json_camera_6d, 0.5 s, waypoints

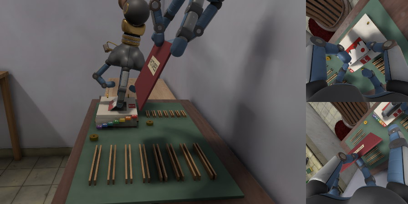R 24 -124 447, -47 85 25, 88 40 27, 0, tips 0 -8 178, 121 0 175, 0 9 178, -116 0 177. L -114 -19 765, -23 92 31, -12 -34 93, 85, tips 0 52 180, 34 0 132, -1 -53 180, -34 0 133. Base. Camera 1217, 5 -94 -34
{"right": {"position": [0.024, -0.124, 0.447], "rotation": [-0.132, -0.346, 0.929, 0.875, 0.400, 0.273], "gripper": 0.000, "thumb": [0.000, -0.008, 0.178], "index": [0.121, 0.000, 0.175], "middle": [0.000, 0.009, 0.178], "ring": [-0.116, 0.000, 0.177]}, "left": {"position": [-0.114, -0.019, 0.765], "rotation": [-0.967, -0.173, -0.188, -0.120, -0.341, 0.932], "gripper": 0.085, "thumb": [0.000, 0.052, 0.180], "index": [0.034, 0.000, 0.132], "middle": [-0.001, -0.053, 0.180], "ring": [-0.034, 0.000, 0.133]}, "base": [0.000, 0.000, 0.000]}

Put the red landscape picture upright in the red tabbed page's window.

{"right": {"position": [0.023, -0.124, 0.447], "rotation": [-0.132, -0.346, 0.929, 0.875, 0.400, 0.273], "gripper": 0.000, "thumb": [0.000, 0.012, 0.164], "index": [0.121, 0.000, 0.176], "middle": [0.000, -0.022, 0.154], "ring": [-0.116, 0.000, 0.177]}, "left": {"position": [-0.110, -0.004, 0.771], "rotation": [-0.988, -0.055, -0.145, -0.118, -0.343, 0.932], "gripper": 0.071, "thumb": [0.000, 0.050, 0.179], "index": [0.034, 0.000, 0.133], "middle": [-0.001, -0.050, 0.180], "ring": [-0.035, 0.000, 0.133]}, "base": [0.000, 0.000, 0.001]}
